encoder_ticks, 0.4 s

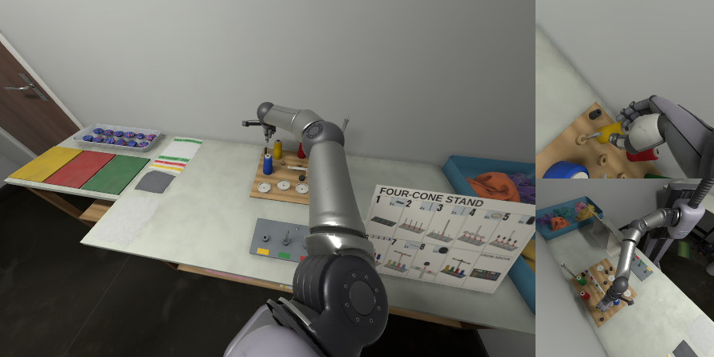R joints 114 53 35 50 93 48 -123, 582 -542 162, 0 0 -100, 57 -82 0, 19, tips 13 23 104, 20 55 105, 6 55 106, -8 34 55. Torso joints 765. Base. Head -45 49. Camera 106 -58 655, 46 -47 -75, -71 -70 0
3340,2650,2441,2622,3109,2592,646,19,13,23,104,20,55,105,6,55,106,-8,34,55,765,0,0,2048,1532,2602

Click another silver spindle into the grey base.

3314,2648,2440,2620,3107,2570,661,19,13,23,105,20,55,105,6,55,106,-8,34,55,765,0,0,2048,1533,2601
